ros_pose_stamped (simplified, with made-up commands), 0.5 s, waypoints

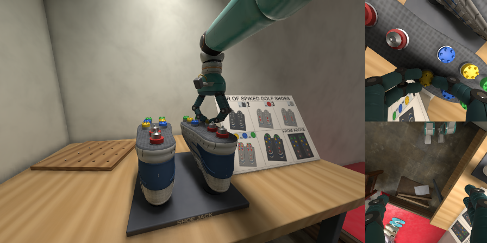R 413 -151 347, 0 0 -100, 1 100 0, 126, tips 0 -75 146, 12 74 147, -12 74 147. L 502 283 177, -1 0 -100, -5 100 0, 14, tips 0 17 130, 12 -14 131, -12 -13 131. Base. Head 46 11. Camera 172 67 256, 68 70 -19, 72 -70 0
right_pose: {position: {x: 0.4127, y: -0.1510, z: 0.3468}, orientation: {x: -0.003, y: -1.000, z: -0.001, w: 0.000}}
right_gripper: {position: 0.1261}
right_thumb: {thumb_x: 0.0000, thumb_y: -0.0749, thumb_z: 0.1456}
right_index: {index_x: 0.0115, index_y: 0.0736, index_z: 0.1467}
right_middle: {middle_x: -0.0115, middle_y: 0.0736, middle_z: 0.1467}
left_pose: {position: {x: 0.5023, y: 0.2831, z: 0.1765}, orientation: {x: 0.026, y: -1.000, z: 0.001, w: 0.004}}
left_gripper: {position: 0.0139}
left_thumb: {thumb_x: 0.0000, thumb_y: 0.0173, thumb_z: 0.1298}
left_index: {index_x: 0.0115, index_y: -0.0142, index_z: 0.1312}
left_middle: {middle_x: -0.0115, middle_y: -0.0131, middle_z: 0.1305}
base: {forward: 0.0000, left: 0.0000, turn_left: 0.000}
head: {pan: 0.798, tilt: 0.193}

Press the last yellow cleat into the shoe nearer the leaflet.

right_pose: {position: {x: 0.4124, y: -0.1515, z: 0.3466}, orientation: {x: -0.003, y: -1.000, z: -0.001, w: 0.000}}
left_pose: {position: {x: 0.5024, y: 0.2828, z: 0.1791}, orientation: {x: 0.026, y: -1.000, z: -0.001, w: 0.002}}
left_gripper: {position: 0.0191}
left_thumb: {thumb_x: 0.0000, thumb_y: 0.0207, thumb_z: 0.1300}
left_index: {index_x: 0.0115, index_y: -0.0175, index_z: 0.1317}
left_middle: {middle_x: -0.0115, middle_y: -0.0162, middle_z: 0.1311}
base: {forward: -0.0001, left: -0.0001, turn_left: 0.000}
